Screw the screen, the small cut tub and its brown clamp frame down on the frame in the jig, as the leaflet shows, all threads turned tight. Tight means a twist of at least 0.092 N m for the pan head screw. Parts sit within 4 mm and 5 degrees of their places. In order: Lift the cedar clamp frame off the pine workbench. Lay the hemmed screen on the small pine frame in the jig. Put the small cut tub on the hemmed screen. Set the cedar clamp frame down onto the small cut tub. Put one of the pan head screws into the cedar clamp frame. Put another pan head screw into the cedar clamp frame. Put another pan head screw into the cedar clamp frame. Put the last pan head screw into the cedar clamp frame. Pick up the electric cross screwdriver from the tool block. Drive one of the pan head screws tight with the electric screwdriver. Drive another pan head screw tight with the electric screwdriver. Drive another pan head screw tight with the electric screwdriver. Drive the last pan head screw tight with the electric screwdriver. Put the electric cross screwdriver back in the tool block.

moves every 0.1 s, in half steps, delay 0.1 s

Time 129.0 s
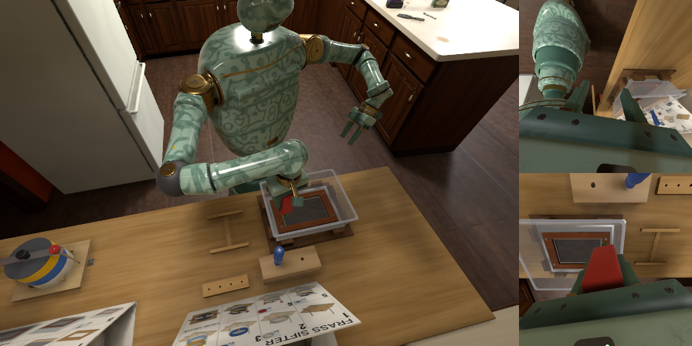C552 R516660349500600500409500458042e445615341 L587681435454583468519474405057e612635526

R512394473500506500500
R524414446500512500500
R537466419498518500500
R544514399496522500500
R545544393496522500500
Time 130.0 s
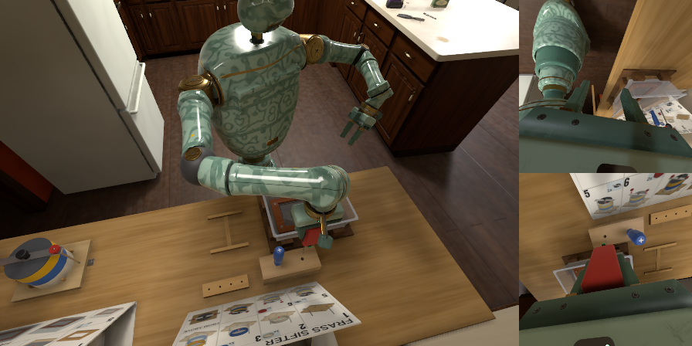C552 R530654317500600499402500479042e462610343 L587681435454583468519474405057e612635525

hold
hold
R500514498
R500528496500502500500
R500532498
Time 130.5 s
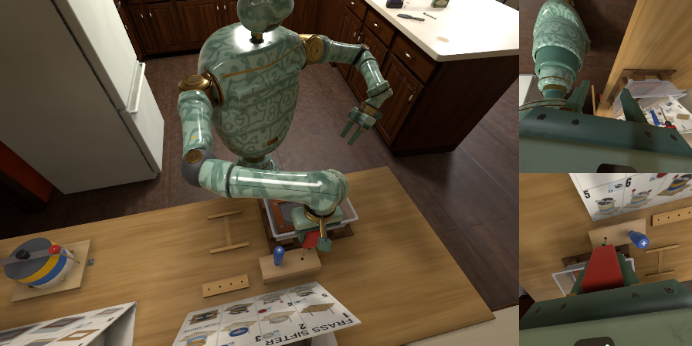C552 R530657317500600498402500479042e462612343 L587681435454583468519474405057e612636526

R500528500e500526502
R500528502
R498532500
R498540500
R498548500
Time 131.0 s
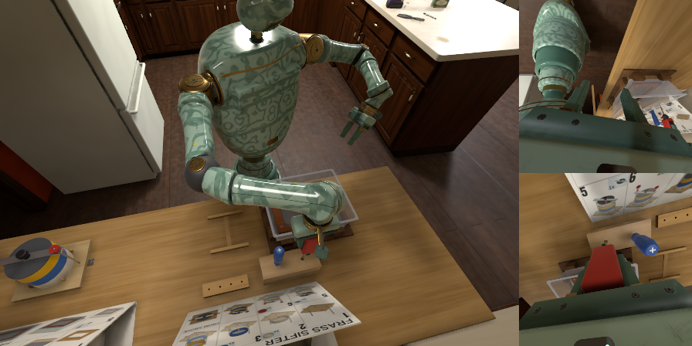C552 R530667317500600498402500480042e462619343 L587681435454583468519474405057e611635526

R500548500
R500542500
R500522500
R500508500498500500518
hold
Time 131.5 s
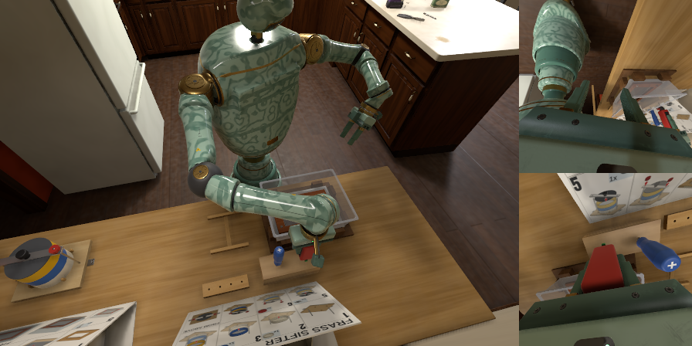C552 R530677316500600499402500480042e463624344 L587681435454583468519474405057e611635525

hold
hold
R498494500
R498474502
R500450502
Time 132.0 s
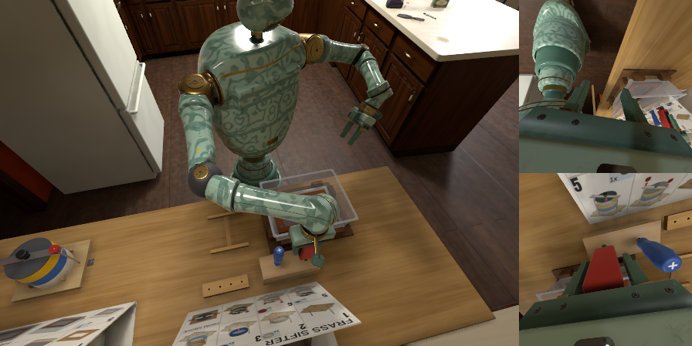C552 R530676316500600498402500480060e462622343 L587681435454583468519474405057e611635525

R500426502
R498410502500500500511
R498400502
R500404502502500500515
R500418502
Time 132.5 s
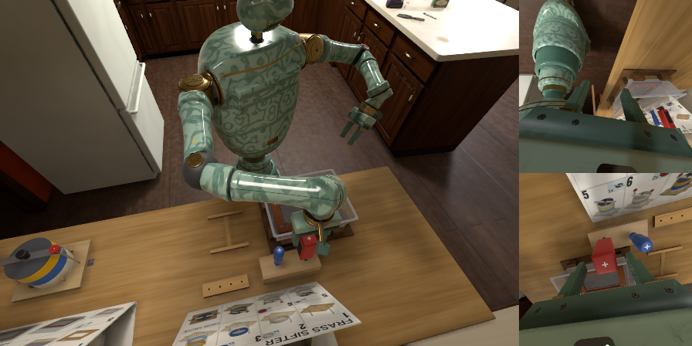C552 R530654317501600498402500480080e463608343 L587681435454583468519474405057e611635525

R500438502
R500466502
hold
hold
hold
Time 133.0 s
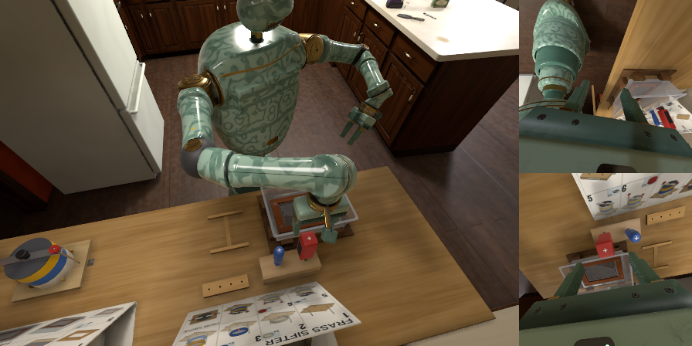C552 R530643317500600499402500480080e464603343 L587681435454583468519474405057e611635525

hold
hold
hold
hold
hold
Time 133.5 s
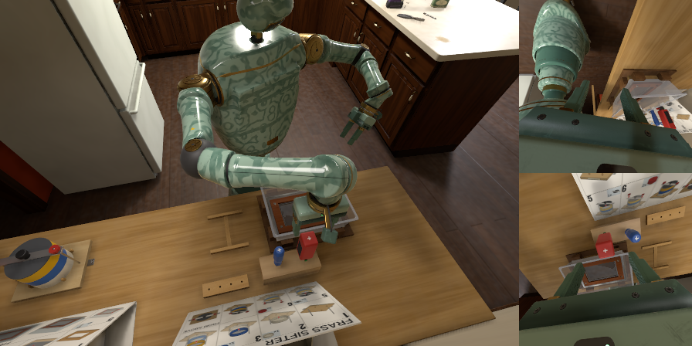C552 R530643317500600498402500480080e464603343 L587681435454583468519474405057e611635525

hold
hold
hold
hold
hold
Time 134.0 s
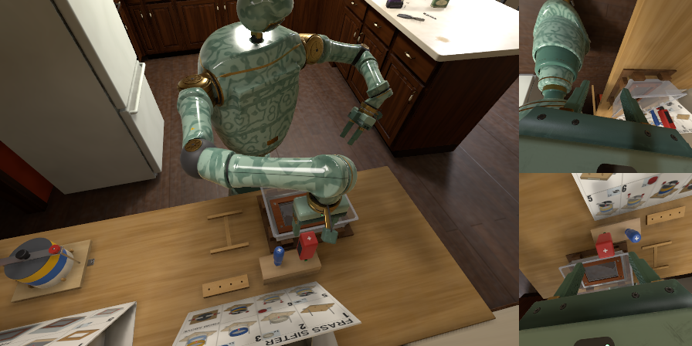C552 R530643317500600498402500480080e464603343 L587681435454583468519474405057e611635525

done
